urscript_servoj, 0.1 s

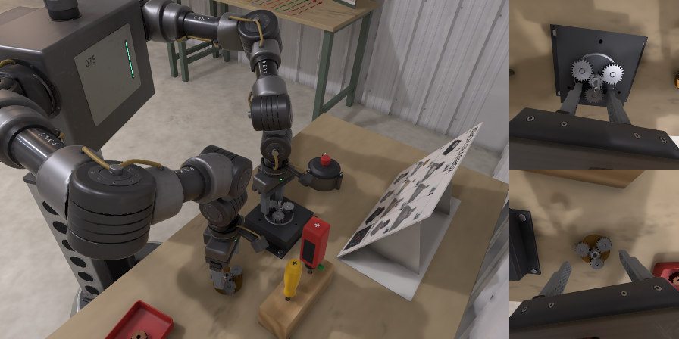R joints 95 31 -114 109 -68 -3 -10, 482 -226 903, 0 0 -100, -5 -100 0, 88. L joints 94 -6 -115 74 -66 11 -38, 537 -9 904, 0 0 -100, -50 -87 0, 44. Torso joints 774. Base. Camera 662 -694 1616, -19 74 -65, 97 26 2
servoj([1.6620, 0.5357, -1.9979, 1.9021, -1.1880, -0.0499, -0.1816]) # right
rq_move(50) # right
servoj([1.6455, -0.1021, -2.0070, 1.2936, -1.1567, 0.1925, -0.6693]) # left
rq_move(153) # left
set_torso([0.774])
set_base([0.000, 0.000, 0.0000])

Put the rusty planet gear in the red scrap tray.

servoj([1.6574, 0.5354, -1.9991, 1.9024, -1.1859, -0.0549, -0.1813]) # right
servoj([1.6488, -0.1018, -2.0051, 1.2953, -1.1585, 0.1942, -0.6686]) # left
set_base([0.000, 0.000, -0.0002])
